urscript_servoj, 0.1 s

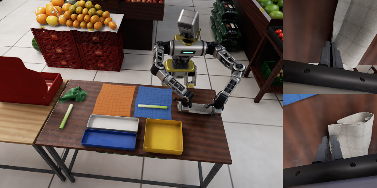R joints 95 10 -113 63 -67 79 -37, 500 -52 25, -19 2 -98, -98 9 19, 8. L joints 90 25 -103 65 -79 87 -56, 519 170 24, -18 2 -98, -98 9 19, 2. Torso joints 340. Base. Camera 1411 -358 1159, -69 -1 -72, -1 100 0
servoj([1.6503, 0.1727, -1.9640, 1.1015, -1.1639, 1.3817, -0.6388]) # right
rq_move(236) # right
servoj([1.5659, 0.4375, -1.7995, 1.1387, -1.3720, 1.5147, -0.9823]) # left
rq_move(249) # left
set_torso([0.340])
set_base([0.000, 0.000, 0.0000])

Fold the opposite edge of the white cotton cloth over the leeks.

servoj([1.6608, 0.1710, -1.9880, 1.1187, -1.1581, 1.3583, -0.6283]) # right
rq_move(239) # right
servoj([1.5769, 0.4452, -1.8230, 1.1594, -1.3639, 1.4902, -0.9726]) # left
rq_move(248) # left
